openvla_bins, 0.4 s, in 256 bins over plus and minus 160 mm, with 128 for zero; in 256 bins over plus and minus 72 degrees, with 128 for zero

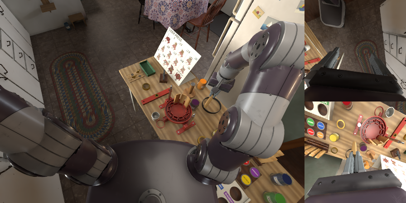R 313 -39 703, 1 50 87, -87 -42 25, 7. L -438 121 608, -1 50 86, -100 -1 0, 94. Base. Camera 959, 0 -50 -87

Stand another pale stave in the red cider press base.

84 119 169 128 111 98 0 128 128 128 128 128 128 255 128 128 128
